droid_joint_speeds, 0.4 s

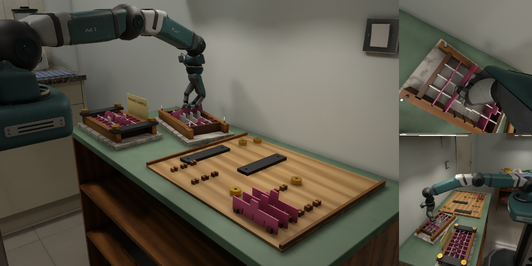R joints -18 77 34 72 39, 671 238 904, -60 20 -77, 72 -30 -63, 0, tips 36 57 117, 20 44 118, 5 40 110. Torso joints 703. Base. Camera -95 -826 1254, 58 74 -33, 78 -62 -1

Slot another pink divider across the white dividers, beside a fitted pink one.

[0.00, -0.07, 0.10, -0.05, -0.01, 1.00, 0.000, 0.000, 0.000, 0.000, 0.000, 0.000, 0.000, 0.000, 0.000, 0.000, 0.000, 0.000, 0.000]
